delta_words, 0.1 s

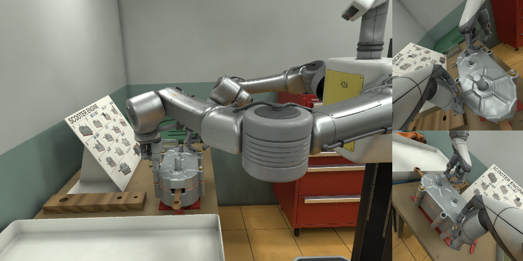R -1 349 894, 0 100 1, -95 0 -30, 9, tips 17 33 122, 18 69 124, 7 47 80, -11 44 71. L -134 349 747, 0 100 -1, 18 -1 -98, 0, tips 18 -40 122, 19 -64 124, 7 -47 74, -10 -44 66. Base. Camera 1243, -1 30 96, 100 4 0

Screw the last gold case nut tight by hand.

R right 0 tipaway 0 close 1t500500500i500500500m500500500r500500499 L right 1 down 1 away 1 cw 29t501493497i501507497m500500499r500499498 B500500500
